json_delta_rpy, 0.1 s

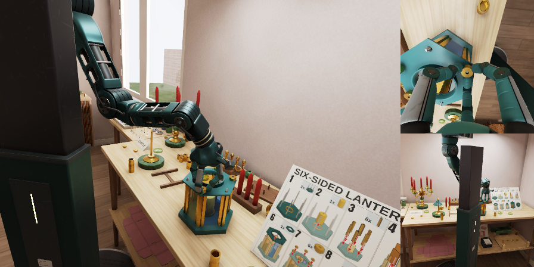R -67 -471 171, 0 1 -100, -27 96 1, 18, tips 0 -18 152, 15 9 151, -14 8 151. Base. Camera -634 -473 544, 94 4 -33, 8 -99 9

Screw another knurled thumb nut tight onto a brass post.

{"arm": {"position": {"x": 0.0, "y": -0.4, "z": 0.0}, "rotation": {"roll": 0.0, "pitch": 0.1, "yaw": -6.0}, "grip": 0.02, "thumb": {"thumb_x": 0.0, "thumb_y": 2.5, "thumb_z": -2.1}, "index": {"index_x": -2.4, "index_y": -1.5, "index_z": -1.7}, "middle": {"middle_x": 2.2, "middle_y": -1.6, "middle_z": -2.4}}}
